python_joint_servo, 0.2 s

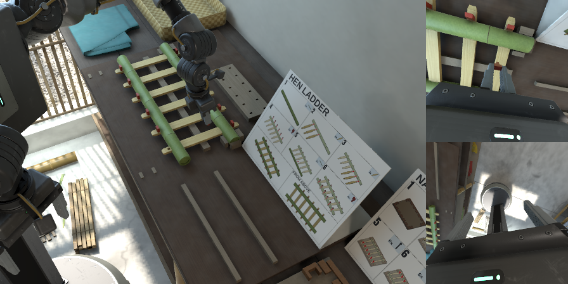R joints 120 17 -95 130 -74 24 -154, 373 -100 423, 0 0 -100, 0 -100 0, 110. L joints 38 83 -74 108 -53 -25 -17, 321 577 99, 10 15 -98, 83 -56 0, 15. Torso joints 920. Base. Camera 818 -300 1092, -32 59 -74, 88 48 0
right.servo_j([2.097, 0.290, -1.655, 2.274, -1.284, 0.427, -2.688])
right.gripper.move(0.110)
left.servo_j([0.659, 1.456, -1.300, 1.877, -0.925, -0.441, -0.291])
left.gripper.move(0.015)
torso.move(0.920)
base.move(0.000, 0.000, 0.000)

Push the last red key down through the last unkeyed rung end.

left.servo_j([0.627, 1.445, -1.314, 2.043, -0.957, -0.559, -0.145])
left.gripper.move(0.000)
